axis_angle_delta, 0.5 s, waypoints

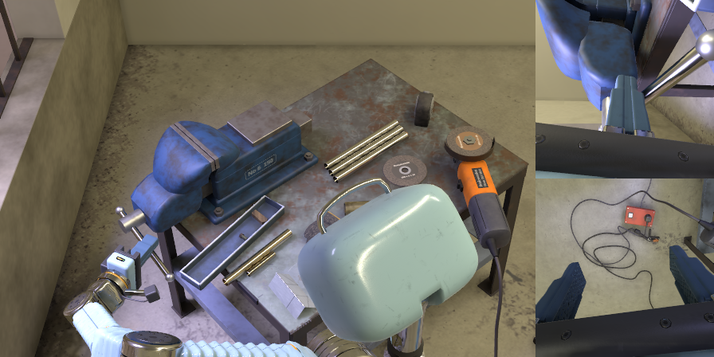R 450 20 775, 0 0 -100, 0 100 0, 94. L 3 719 514, 91 40 -13, -15 1 -99, 0. Camera -528 -399 1916, 42 56 -72, 76 -65 -6

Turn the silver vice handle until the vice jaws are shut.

right position: 0.0 0.0 0.0; rotation: 0.62 -0.78 -0.11 0.1
left position: 0.4 8.2 -7.6; rotation: -0.74 0.56 -0.36 0.5
